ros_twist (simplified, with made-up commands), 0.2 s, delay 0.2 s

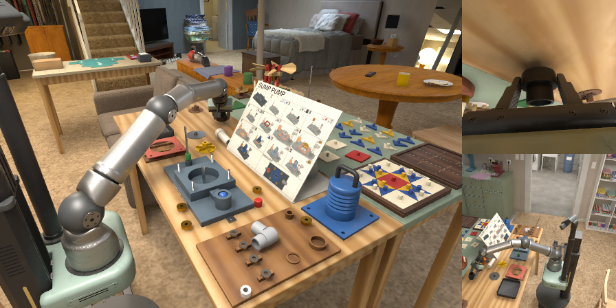R 705 443 37, 29 51 -81, -87 50 0, 57. Base. Camera 105 -767 542, 42 78 -47, 88 -48 -1

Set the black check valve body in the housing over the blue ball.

twist: {linear: {x: -0.106, y: -0.212, z: 0.063}, angular: {x: 0.02, y: -0.02, z: -0.08}}
gripper: {position: 0.047}
cmd_vel: {linear: {x: 0.000, y: 0.000}, angular: {z: 0.00}}
